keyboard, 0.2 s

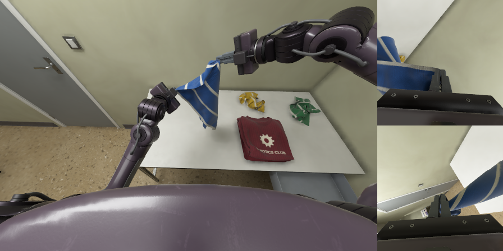R 116 256 448, -65 50 57, 34 86 -37, 3. L -66 394 435, 24 41 88, -62 -64 46, 2. Base. Head 0 57. Camera 1636, 0 84 54, 100 0 0

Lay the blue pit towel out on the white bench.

R> d2 f7 e5 x2 L> a8 r6 w1 e1 j4 x2
